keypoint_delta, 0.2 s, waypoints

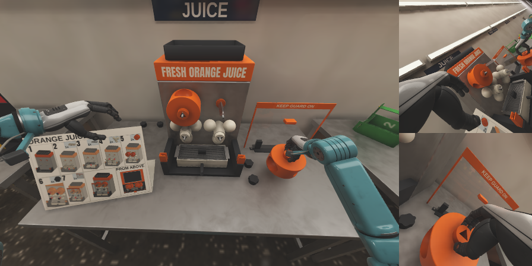R 384 436 384, 7 98 17, 30 -18 94, 36, tips 15 23 124, 24 74 125, 5 74 124. L -283 251 337, 37 82 44, -53 57 -63, 56, tips 15 -11 124, 24 -82 125, 7 -82 125. Base. Head 3 39. Camera 594, 0 63 77, 100 0 0

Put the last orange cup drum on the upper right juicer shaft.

R462479475516494546511488513t503531489i498482496m500485495 L500500500497503497502497502t500500500i500500500m500500500 B500500500 E499500
